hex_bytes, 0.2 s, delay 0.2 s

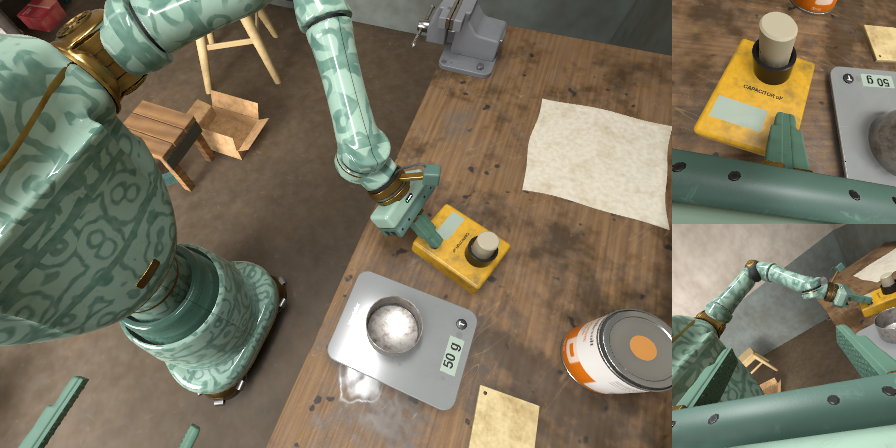R -236 390 -5, 36 7 93, 86 37 -36, 110. L 121 615 271, 59 70 -41, -57 -1 -82, 0. Camera 674, -8 89 45, 100 9 0

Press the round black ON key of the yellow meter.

8008008008008008000008228037DA800800800FFF
